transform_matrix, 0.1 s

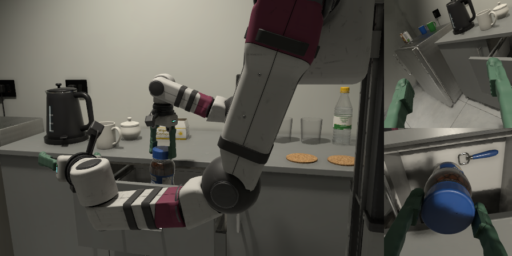R 458 -313 852, 6 -1 -100, 92 -38 6, 64. L 541 41 930, 70 -71 -9, -71 -68 -17, 100. Camera 81 683 1157, 26 -94 -21, -96 -26 -2
right matrix: 0.379 0.924 0.058 0.458 0.925 -0.379 -0.005 -0.313 0.017 0.056 -0.998 0.852; gripper: 0.064
left matrix: -0.062 -0.709 0.702 0.541 -0.181 -0.684 -0.707 0.041 0.982 -0.171 -0.086 0.930; gripper: 0.100

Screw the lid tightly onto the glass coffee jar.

right matrix: 0.387 0.921 0.031 0.439 0.922 -0.387 -0.006 -0.313 0.006 0.031 -1.000 0.810; gripper: 0.055
left matrix: -0.063 -0.709 0.703 0.541 -0.180 -0.684 -0.707 0.042 0.982 -0.171 -0.085 0.930
